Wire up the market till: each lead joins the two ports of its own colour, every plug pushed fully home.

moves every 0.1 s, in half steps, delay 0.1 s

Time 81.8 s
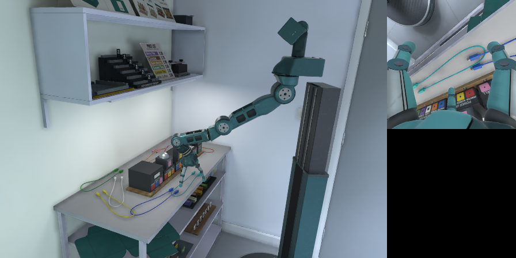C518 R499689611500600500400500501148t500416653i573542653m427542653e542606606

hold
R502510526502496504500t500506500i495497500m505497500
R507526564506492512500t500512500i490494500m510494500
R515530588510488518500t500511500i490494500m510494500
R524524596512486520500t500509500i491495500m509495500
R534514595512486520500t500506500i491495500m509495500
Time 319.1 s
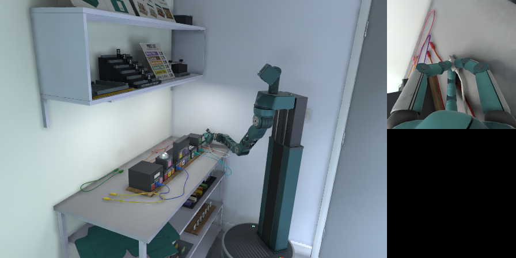C518 R512705799418555516554583489008t500492650i513508653m489506652e594686727

R500496500
R500488500
R500478500
R500470500
R500456500
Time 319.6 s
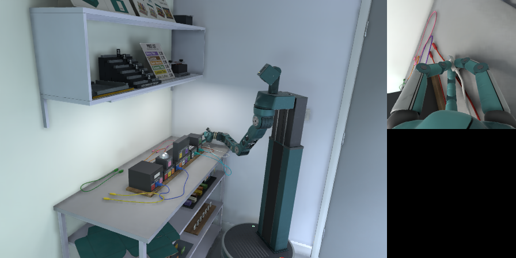C518 R513702799418555516554583489008t500492650i513508653m489506652e594686727

R500450500
R500468500
R500488500
hold
hold
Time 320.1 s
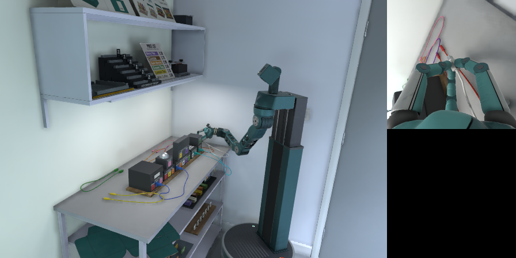C518 R513694799418555516554583489008t500492650i513508653m489506652e594686727

R522496476512504492500
R545492455524506482500
R553490445528506478500
R553488445530506478500
R551488447528506478500
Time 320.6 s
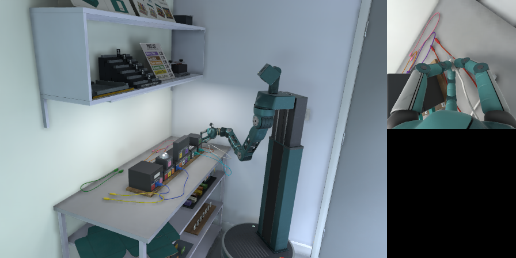C518 R522692790427561529564577501008t500492650i513508653m489506652e598692718

R549488447526506478500
R547488445526506478500
R543490443528506478500
R535488439528504478500
R525488436526504478500
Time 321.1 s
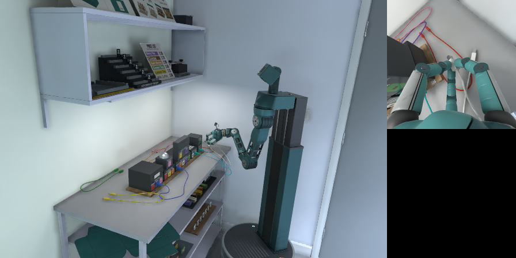C518 R536689774444564553580558516008t500492650i513508653m489506652e605701697

R513490434526506478500
R501490432528506478500
R491490430528504478500
R483490428528502476500
R477494430528502476500
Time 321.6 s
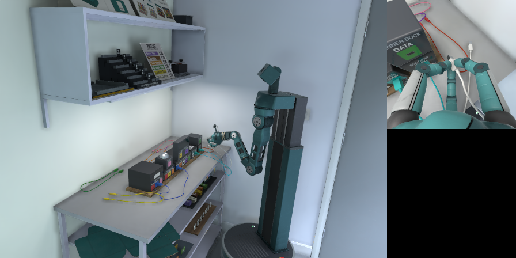C518 R537686757458558570590536524008t500492650i513508653m489506652e609703684

R471496432528502478500
R469494431528500480500
R469490427528500478500
R469488423528500478500
R469488423528498478500
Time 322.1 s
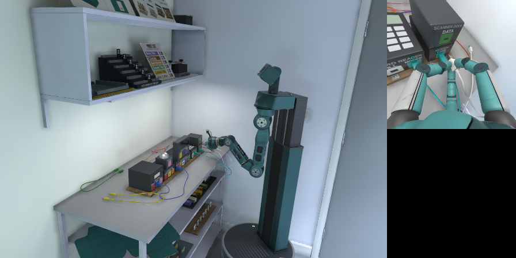C518 R530684738469544584595509529008t500492650i513508653m489506652e612703679

R471488424528498478500
R471486422528500478500
R471486420528500478500
R473488424528500480500
R485492454516500488500
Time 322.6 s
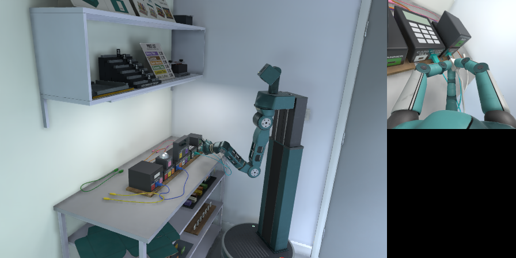C518 R522680716476525594594482529008t500492650i513508653m489506652e605703678

R496496486
R502500500500500500500
R500500502
hold
hold
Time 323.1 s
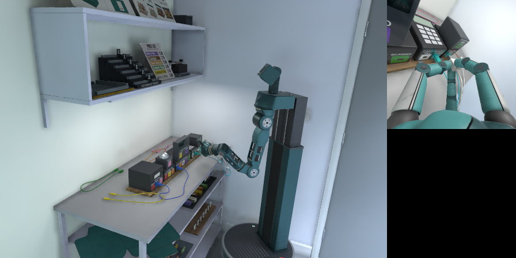C518 R521679712477521595593478528008t500492650i513508653m489506652e602702676

B500500498
B500500496
B500500493
B500500490
B500500488
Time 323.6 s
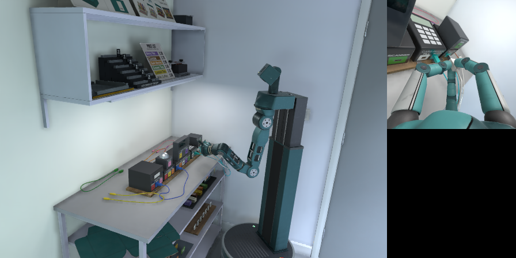C518 R521679714478521595594478527008t500492650i513508653m489506652e602702676

B500500487
B500500486
B500500484
B500500484
B500500484
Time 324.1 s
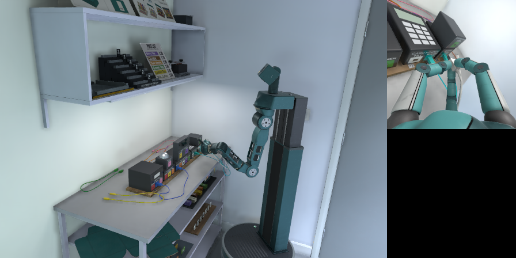C518 R523679720483521596595478522008t500492650i513508653m489506652e601702678

B500500483
B500500483
B500500485
B500500486
B500500487
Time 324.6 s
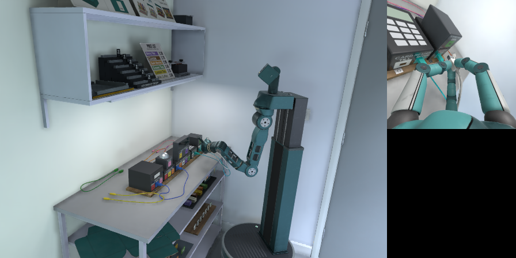C518 R525679727489521597596478516008t500492650i513508653m489506652e601702680

B500500489
B500500491
B500500493
B500500495
hold
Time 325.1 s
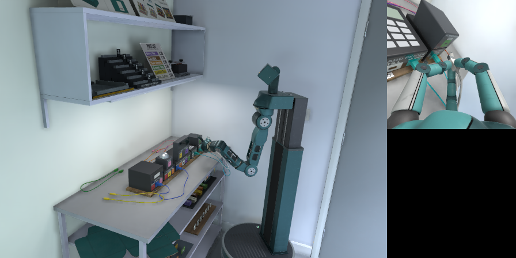C518 R527679730493521597597478512008t500492650i513508653m489506652e601702681

B500500499
B500500498
B500500495
B500500492
B500500489
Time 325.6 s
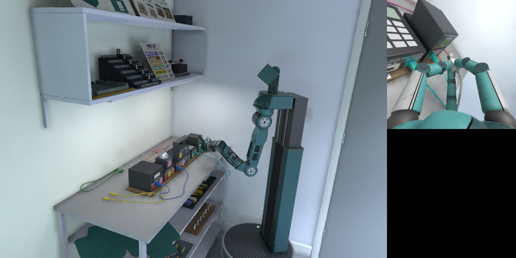C518 R527679732494521598597478511008t500492650i513508653m489506652e600702681

B500500487
B500500486
B500500485
B500500484
B500500483
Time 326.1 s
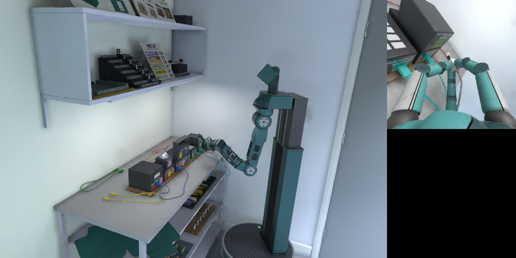C518 R530679737499521598597478506008t500492650i513508653m489506652e600702683

B500500484
B500500484
B500500484
B500500485
B500500487
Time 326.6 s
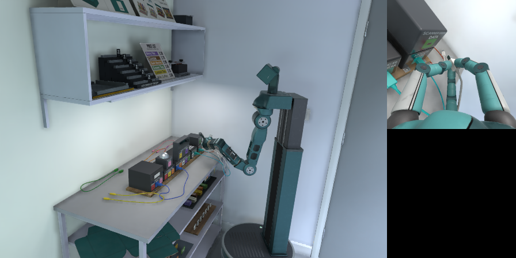C518 R533679743505521598597478500008t500492650i513508653m489506652e600702685

B500500489
B500500491
B500500493
B500500495
hold
